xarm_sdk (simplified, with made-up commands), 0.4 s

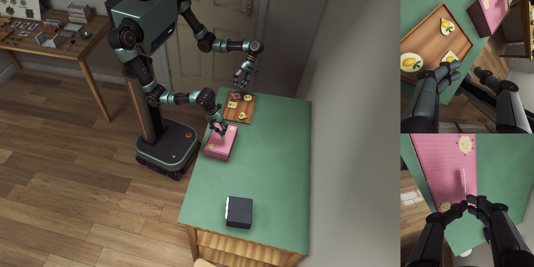R 586 -231 155, 34 3 -94, 93 10 34, 0, tips 0 -6 144, 12 6 146, -12 6 146. L 528 132 159, -14 -63 -76, -50 -62 61, 24, tips 0 21 145, 12 -20 147, -12 -20 147. Base. Camera 919 -1020 1261, -30 53 -79, 88 47 -3
right.set_servo_cartesian([585.7, -231.4, 155.2, 160.0, 0.2, 96.1])
right.set_gripper_position(0)
right.move_thumb(0.0, -5.5, 144.2)
right.move_index(11.5, 6.0, 145.8)
right.move_middle(-11.5, 5.9, 146.2)
left.set_servo_cartesian([527.7, 132.3, 158.6, 141.3, -13.1, -28.5])
left.set_gripper_position(160)
left.move_thumb(0.0, 21.1, 145.4)
left.move_index(11.5, -19.9, 146.9)
left.move_middle(-11.5, -19.7, 146.9)
base.move(0.0, 0.0, 0.0)

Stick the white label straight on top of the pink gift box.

right.set_servo_cartesian([586.4, -235.5, 153.7, 160.0, -0.1, 96.1])
right.move_thumb(0.0, 16.0, 130.8)
right.move_index(11.5, -10.3, 136.8)
right.move_middle(-11.5, -12.0, 136.5)
left.set_servo_cartesian([528.4, 128.2, 158.8, 141.5, -12.9, -28.6])
left.set_gripper_position(161)
left.move_thumb(0.0, 21.0, 145.4)
left.move_index(11.5, -20.0, 146.9)
left.move_middle(-11.5, -20.5, 146.8)
base.move(-0.3, 0.7, -0.1)
